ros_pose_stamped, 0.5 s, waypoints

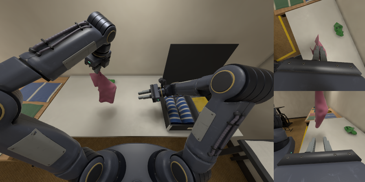R 418 -21 221, -1 96 -28, 100 1 0, 26. L 442 206 399, 21 42 -88, 90 -45 0, 2. Base. Head 0 49. Camera 51 0 686, 66 0 -75, 0 -100 0
right_pose: {position: {x: 0.4178, y: -0.0211, z: 0.2215}, orientation: {x: -0.564, y: -0.567, z: -0.423, w: 0.426}}
right_gripper: {position: 0.0260}
left_pose: {position: {x: 0.4419, y: 0.2063, z: 0.3991}, orientation: {x: -0.825, y: -0.511, z: -0.206, w: 0.127}}
left_gripper: {position: 0.0021}
base: {forward: 0.0000, left: 0.0000, turn_left: 0.000}
head: {pan: 0.001, tilt: 0.851}

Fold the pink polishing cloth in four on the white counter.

right_pose: {position: {x: 0.4214, y: -0.0140, z: 0.2409}, orientation: {x: -0.569, y: -0.570, z: -0.416, w: 0.421}}
left_pose: {position: {x: 0.4403, y: 0.2026, z: 0.3939}, orientation: {x: -0.908, y: -0.343, z: -0.225, w: 0.086}}
left_gripper: {position: 0.0000}
base: {forward: 0.0000, left: -0.0002, turn_left: 0.000}
head: {pan: -0.002, tilt: 0.850}
